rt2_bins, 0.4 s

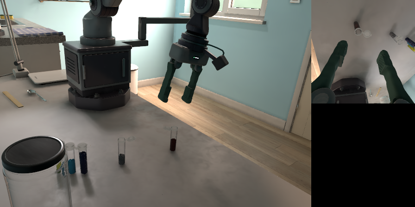R 432 10 155, -11 -20 -97, -6 -98 21, 59. Camera 868 -379 371, -74 55 -38, 58 81 4

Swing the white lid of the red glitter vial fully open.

0 112 127 176 128 128 127 1
